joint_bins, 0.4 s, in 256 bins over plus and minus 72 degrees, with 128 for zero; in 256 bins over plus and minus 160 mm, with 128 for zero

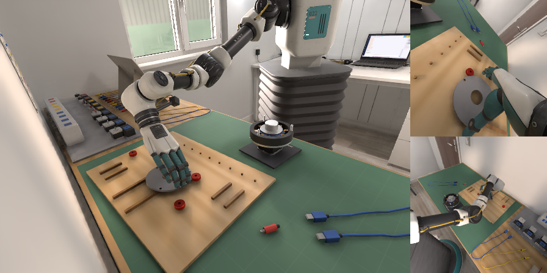R joints 37 48 56 71 -78 -67, 510 -558 31, 9 -5 -99, 77 64 3, 96, tips 15 -29 113, 21 122 114, 4 123 114, -12 123 110, -28 118 91. Torso joints 353. Base. Camera 975 -434 387, -88 -3 -48, 1 100 -9

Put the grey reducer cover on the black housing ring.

129 127 125 127 129 126 255 128 128 128 128 128 128 128 128 128 128 128 128 128 128 128 128 128 128 128
